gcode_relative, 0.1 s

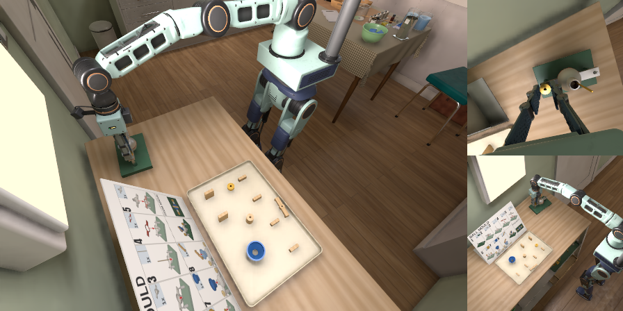R 755 70 103, 7 1 -100, -16 -99 -2, 26. Base. Camera 698 635 695, -33 -49 -80, -85 53 3

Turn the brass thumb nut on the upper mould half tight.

G91 G1 X0.1 Y-0.6 Z-0.1 A0.5 B0.2 C-10.6 S0.3
